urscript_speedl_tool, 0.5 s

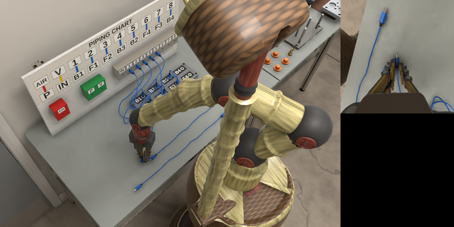R -80 1268 649, 0 100 0, -94 0 34, 12. Base. Camera 1287, 2 83 56, 100 -2 0

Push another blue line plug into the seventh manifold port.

speedl(in_tool([-0.006, 0.002, -0.054, 0.01, 0.00, 0.08]), a=5)
rq_move(254)
set_base([0.000, 0.000, 0.000])
